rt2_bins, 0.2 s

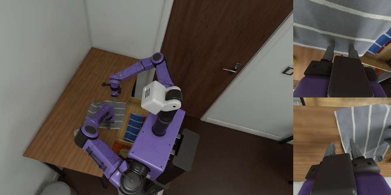R 466 -301 193, -2 4 -100, -40 91 5, 49. L 408 -100 132, 0 0 -100, -91 -41 0, 46. Base. Camera 60 375 1365, 13 -56 -82, -90 -41 14

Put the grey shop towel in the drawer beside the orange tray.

0 130 132 127 124 125 138 121 128 128 128 128 128 128 129 128 128 128
